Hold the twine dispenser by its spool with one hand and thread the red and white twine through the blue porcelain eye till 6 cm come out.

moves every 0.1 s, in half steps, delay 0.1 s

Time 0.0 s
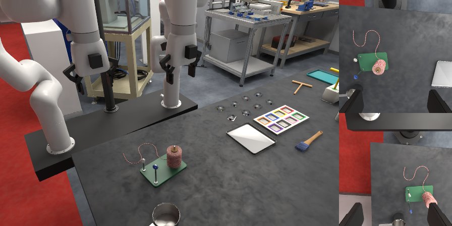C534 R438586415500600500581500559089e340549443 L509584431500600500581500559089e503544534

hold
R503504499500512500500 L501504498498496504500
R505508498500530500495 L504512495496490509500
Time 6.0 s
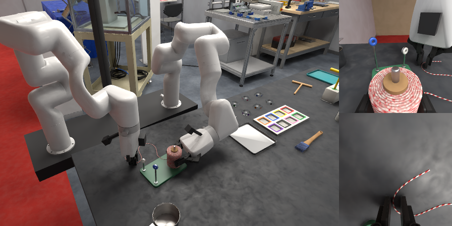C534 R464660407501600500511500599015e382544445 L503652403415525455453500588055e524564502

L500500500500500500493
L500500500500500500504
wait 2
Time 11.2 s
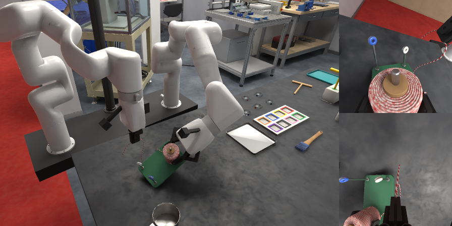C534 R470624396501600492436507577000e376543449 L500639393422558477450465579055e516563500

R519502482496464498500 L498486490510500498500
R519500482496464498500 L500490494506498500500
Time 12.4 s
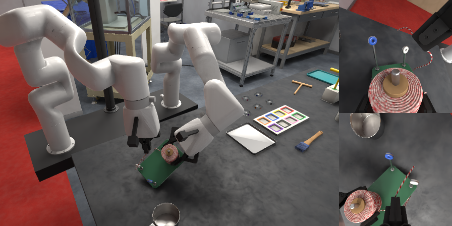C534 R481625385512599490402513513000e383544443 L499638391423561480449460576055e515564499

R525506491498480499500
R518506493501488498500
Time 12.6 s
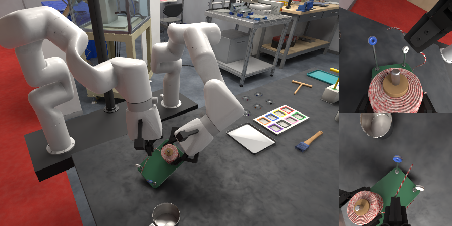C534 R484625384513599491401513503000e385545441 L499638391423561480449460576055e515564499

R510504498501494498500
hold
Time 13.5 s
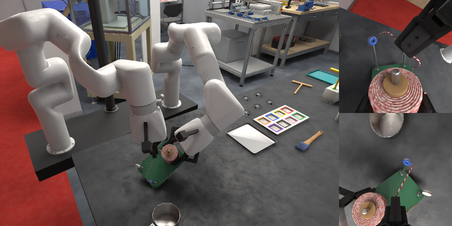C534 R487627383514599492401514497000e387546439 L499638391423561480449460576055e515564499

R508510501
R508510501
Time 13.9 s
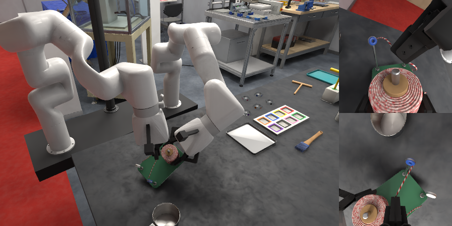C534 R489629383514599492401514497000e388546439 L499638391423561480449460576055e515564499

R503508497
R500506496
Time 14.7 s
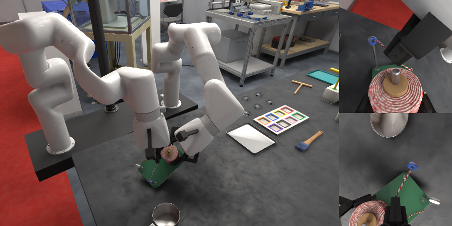C534 R489631382514599492401514497000e390547437 L499638391423561480449460576055e515564499

R496506494513498501500
R494506493520500500500
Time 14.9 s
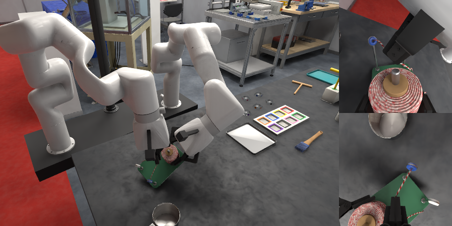C534 R489632381514599494401514497000e390547437 L499638391423561480449460576055e515564499

R493506491520504500500
R491506485518510499500
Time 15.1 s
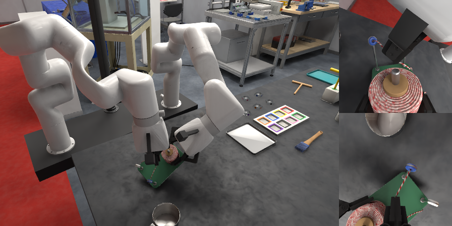C534 R488632380514599502401514498000e391548434 L499638391423561480449460576055e515564499

R492510488515512500500
R493510486511512500500
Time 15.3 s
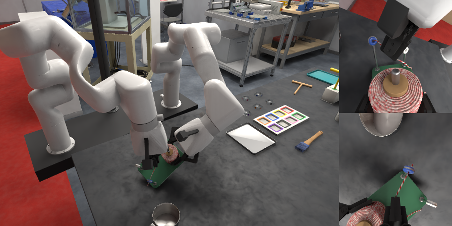C534 R488633379514599506401514501000e392549433 L499638391423561480449460576055e515564499

R496508490506510500500
hold
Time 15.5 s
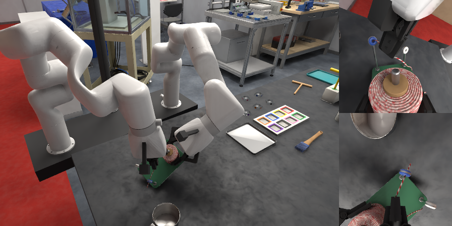C534 R487634377514598510401514507000e393550431 L499638391423561480449460576055e515564499

hold
hold
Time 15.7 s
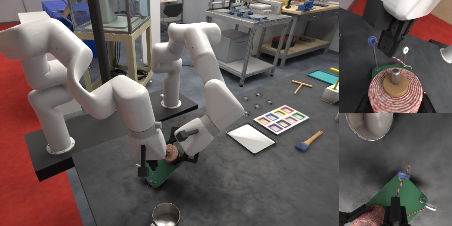C534 R487635377514598510401513509000e393550431 L499638391423561480449460576055e515564499

R498504495500504500500
R495508491501508498500
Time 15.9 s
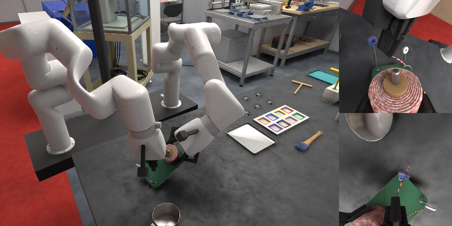C534 R487635377515598510401514510000e393550431 L499638391423561480449460576055e515564499

R492512483503512499500
R491514481503512499500
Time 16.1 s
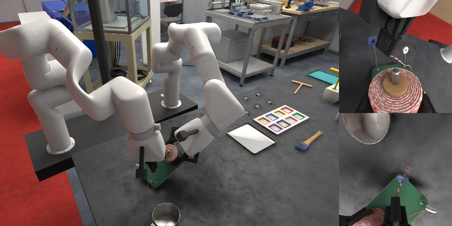C534 R486636375515598510402514514000e393550430 L499638391423561480449460576055e515564499

R494512482503512499500
R494512489503510499500
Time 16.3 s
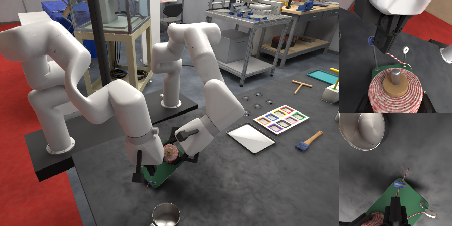C534 R485637373516598511403514518000e393550430 L499638391423561480449460576055e515564499

R496506494
R497500497500502500540
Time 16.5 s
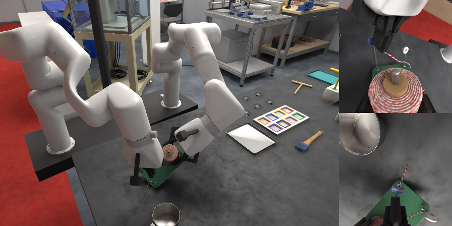C534 R485638373517598511403514521000e393550429 L499638391423561480449460576055e515564499

R500498500500500500540
R502498501500500500540
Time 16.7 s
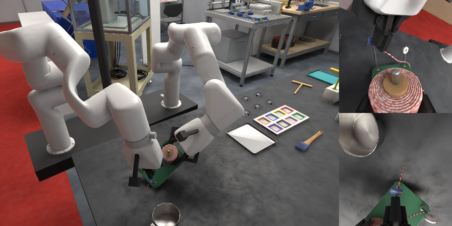C534 R485638372516598511403514521007e393550429 L499638391423561480449460576055e515564499

R502500501500500500537
hold
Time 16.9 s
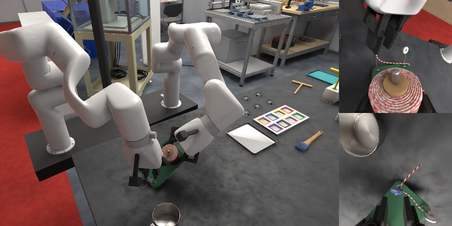C534 R485638372516598511403514521043e393550429 L499638391423561480449460576055e515564499

hold
hold
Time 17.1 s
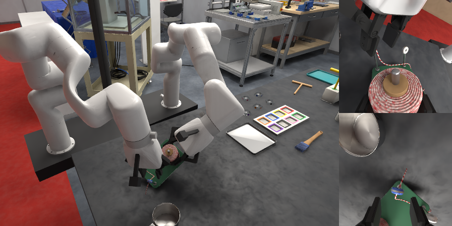C534 R485638372516598511403514521044e393550429 L499638391423561480449460576055e515564499

hold
hold
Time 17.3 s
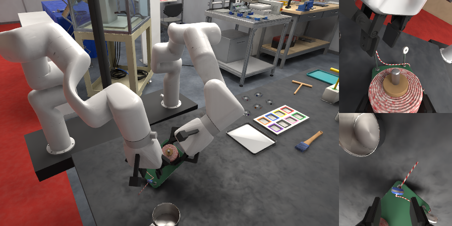C534 R485638372516598511403514521044e393550429 L499638391423561480449460576055e515564499

hold
R497504492
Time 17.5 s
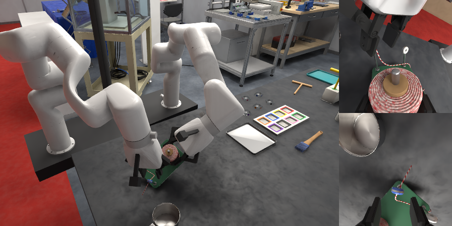C534 R485638372516598511403514521044e393550429 L499638391423561480449460576055e515564499

R494508482
R489514469
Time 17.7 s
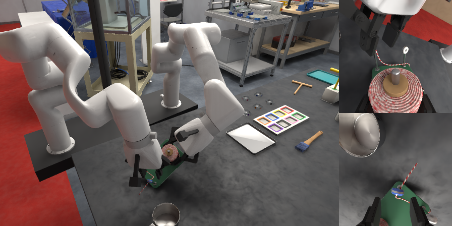C534 R484639371516598511403514521044e394551428 L499638391423561480449460576055e515564499

R489518465
R486526466
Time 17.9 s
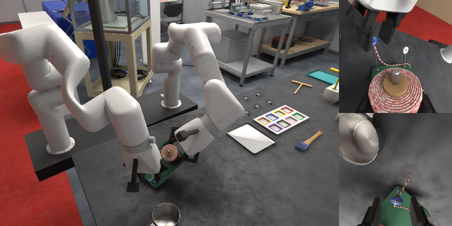C534 R484640368516598511403514521044e394551428 L499638391423561480449460576055e515564499

R485528470
R487524475
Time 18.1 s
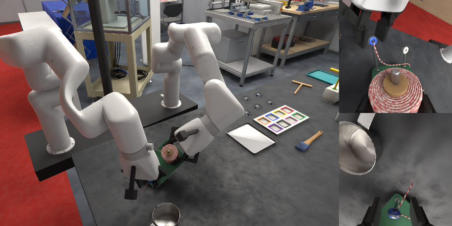C534 R482643365516598511403514521044e395552426 L499638391423561480449460576055e515564499

R492518483
R495510491
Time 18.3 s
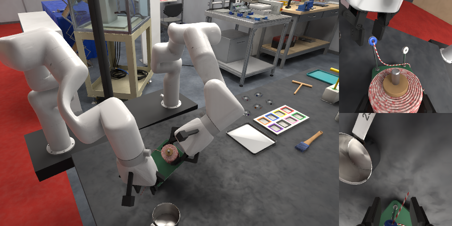C534 R481646362516598511403514521044e395553424 L499638391423561480449460576055e515564499

hold
hold
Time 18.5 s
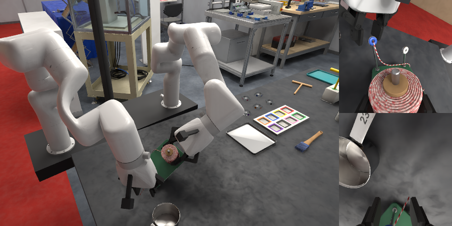C534 R480646361517598511403514521044e395553423 L499638391423561480449460576055e515564499

R501500503500500500492
hold
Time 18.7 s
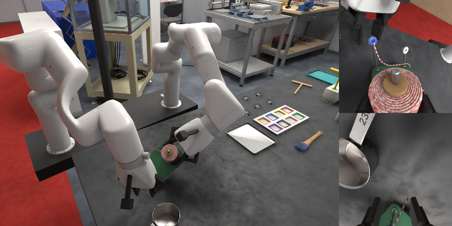C534 R480646362516598511403514521043e395553423 L499638391423561480449460576055e515564499

hold
hold
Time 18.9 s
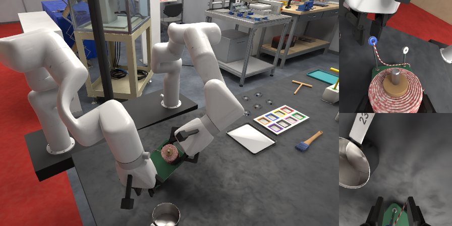C534 R481646362516598511403514521036e395553423 L499638391423561480449460576055e515564499

R500500500500500500464
hold
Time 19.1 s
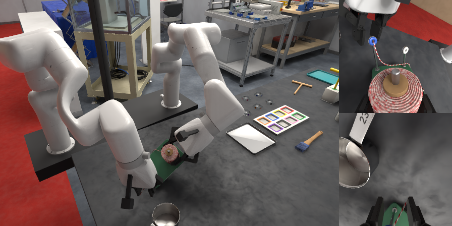C534 R481646362516598511403514521028e395553424 L499638391423561480449460576055e515564499

hold
hold
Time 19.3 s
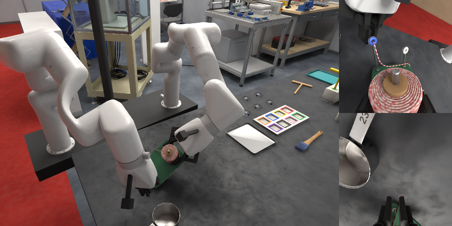C534 R481646362516598511403514521000e395553424 L499638391423561480449460576055e515564499

hold
hold
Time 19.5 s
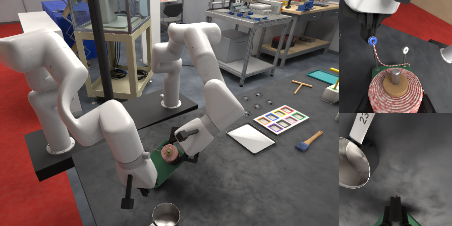C534 R481646362516598511403514521000e395553423 L499638391423561480449460576055e515564499

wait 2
R498500499 L500494500501502503500
R499500497
R498502495
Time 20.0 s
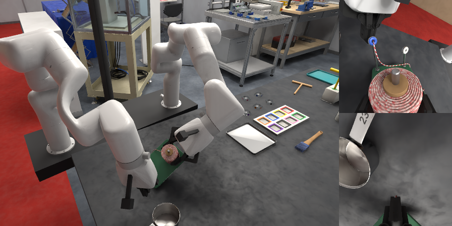C534 R481646362516598511403514521000e395553423 L499638391423561481450460576055e515564498

R498504495 L502494501499500502500
R496504494 L503496503497500503500
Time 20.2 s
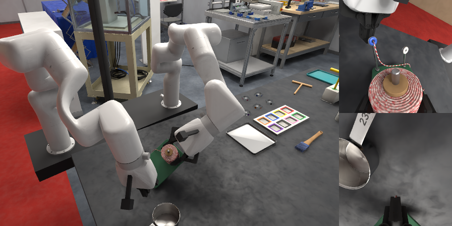C534 R481646361516598511403514521000e395553423 L499638391423561481450460577055e515564498

R498504495 L503500508492500503500
L506502511487500505500
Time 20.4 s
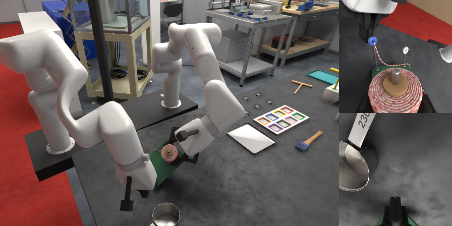C534 R480647361516598511403514521000e396554423 L499638392422560480450461577055e516564499

R500502500 L507506514487500505500
R498502504 L508508517484500506500
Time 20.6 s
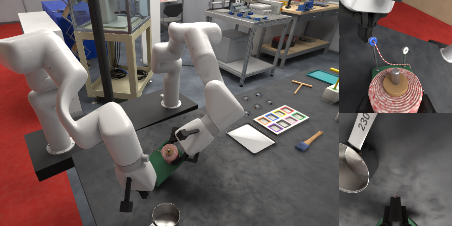C534 R480647360516598511403514521000e396554423 L499639392422558477450464579055e516563500

R500502506 L507512520482500507500
R502500512 L507514520479500509500
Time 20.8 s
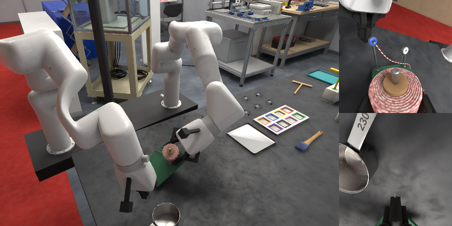C534 R480647361516598511403514521000e396554423 L500640394420554473451469582055e517561502

R505498513 L507518520476500510500
R506500518 L507518520477500508500
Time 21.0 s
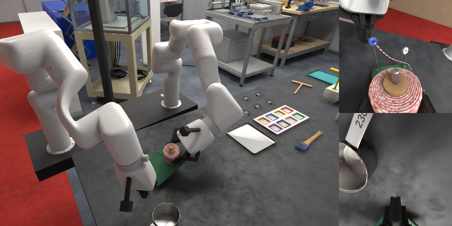C534 R480647361517598511403514521000e395554423 L501642396419550470452473583055e517561503

R503500519 L505520519477500508500
R504500521 L506520518477500508500
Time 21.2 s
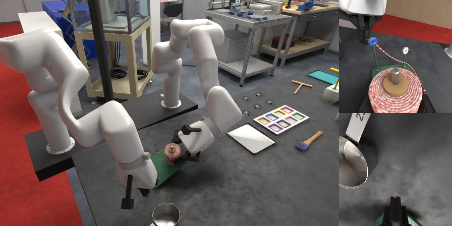C534 R481647363517598511403514521000e395553424 L501645398418544464452481586055e519560504

R507500520 L506522516479500509500
R507500518 L505520513482500507500
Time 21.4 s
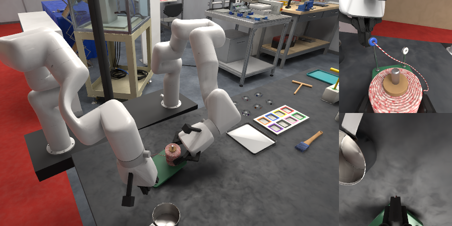C534 R481647365517598511403514521000e395552425 L502647400417538460453488587055e521561504

R505500515 L503518512484500506500
R503500512 L502516510484500506500
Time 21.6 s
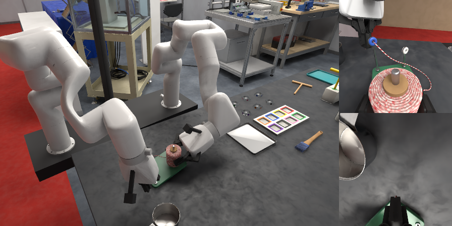C534 R482647367516598511403514521000e395552426 L502649401416534458453492588055e522562503

R503502512 L503512508490500504500
R503502508 L502508505494502504500
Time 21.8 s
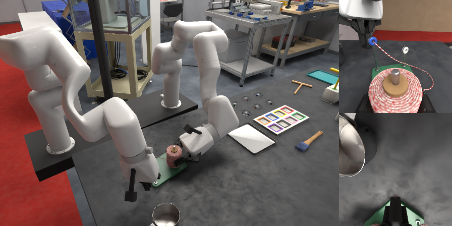C534 R482647369516598511403514521000e395552426 L502651402415529455453498588055e524563503

R500500504 L501504503497502501500
L501502503499500502500
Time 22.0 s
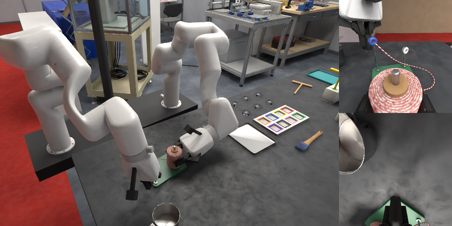C534 R482648369517598511403514521000e395552426 L503652402415527455453500588056e524563502

R499502502
hold
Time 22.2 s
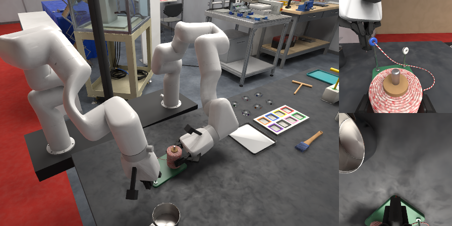C534 R482648369517598511403514521000e395552427 L503652402415527455453500588055e524563502

hold
L500496500
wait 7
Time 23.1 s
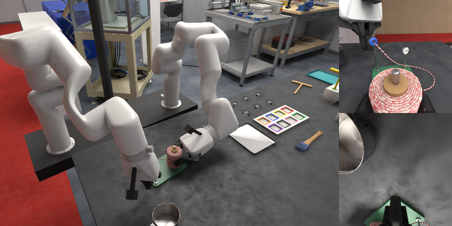C534 R482648369516598511403514521000e395552426 L503652402415527455453500588055e524563502

R500500500500500500530 L500496500502500501534
L500500500500500500500
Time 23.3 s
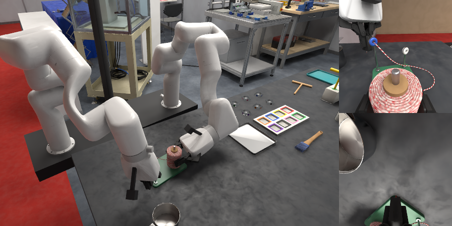C534 R482648369516598511403514521002e395552426 L502651402415527455453500588060e524563503

hold
hold
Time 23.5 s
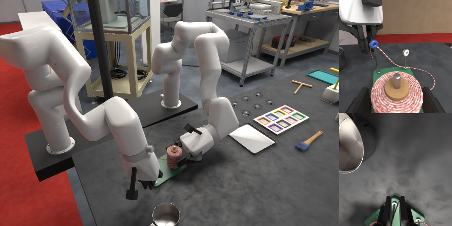C534 R482648369516598511403514521020e395552426 L502651402415527455453501588084e524563503

hold
hold
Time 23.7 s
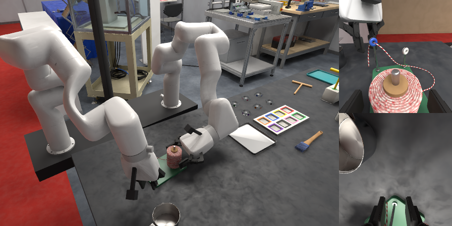C534 R482648369516598511403514521030e395552426 L503651402415527455453500588089e524563502

hold
R498494499 L508500506
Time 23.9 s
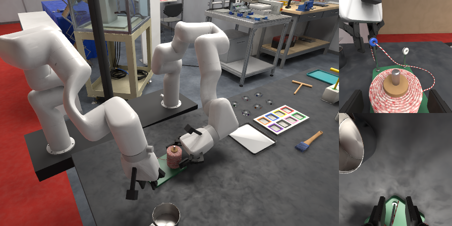C534 R482648369516598511403514521030e395552426 L503651402415527455453500588089e524563502

R496484498 L522500514
R495470496 L544492523
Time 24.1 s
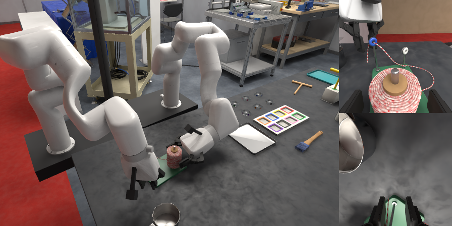C534 R482647369516598511403514521030e394552427 L504651403415527455453500588089e525563503

R495460496498500499507 L560480532
R493448495497500503500 L567458533
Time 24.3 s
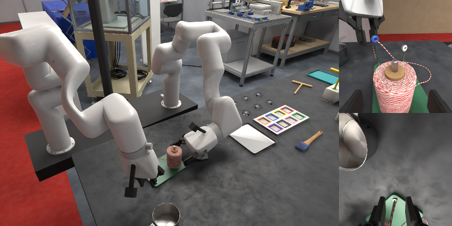C534 R482644369517598511403514521031e394551427 L508651406415527455453500588089e525563504

R493438495495500507514 L561440530
R495432496493502512500 L546428524
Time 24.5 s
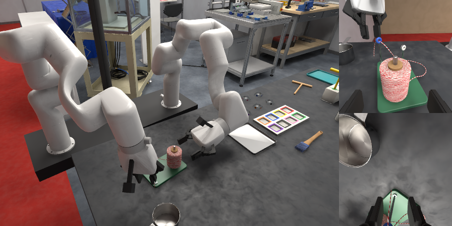C534 R481638368516598509403513521039e393550429 L515646409415527454453500588089e527561507

R496434498491502516511 L539424521
R502438501491500516500 L532432516
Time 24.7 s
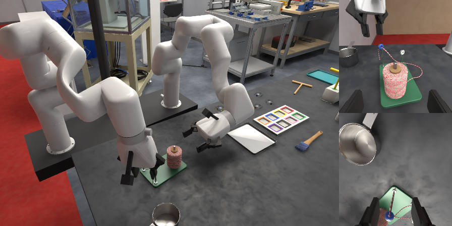C534 R480631368511599506403510522051e392550430 L520638412415527455453500588089e526558511

R500444500491500516505 L526446511
R498456499495500513500 L510468507
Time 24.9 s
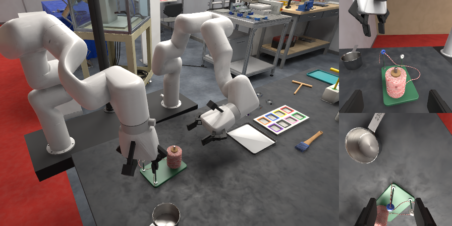C534 R480625368506600503402506521058e392549431 L523631413415527454453500588089e526556514

R499468502496500509500
R500482500498500506500 L502496501
